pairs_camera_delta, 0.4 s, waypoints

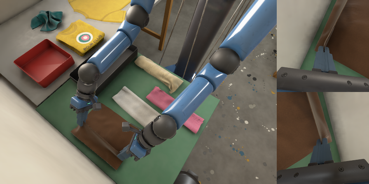R -242 127 672, -28 87 40, -55 20 -81, 2. L -62 243 609, -65 60 47, 25 -42 87, 2. Base. Camera 1503, 1 -47 -88

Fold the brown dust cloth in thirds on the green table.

R: position x=+11 y=-7 z=+20 rotation rx=-0.6 ry=-0.7 rz=+0.3 grip=+1 | L: position x=+11 y=-6 z=+21 rotation rx=-0.7 ry=-0.6 rz=-0.3 grip=+1 | base forward=+0 left=+0 turn_left=+0.0
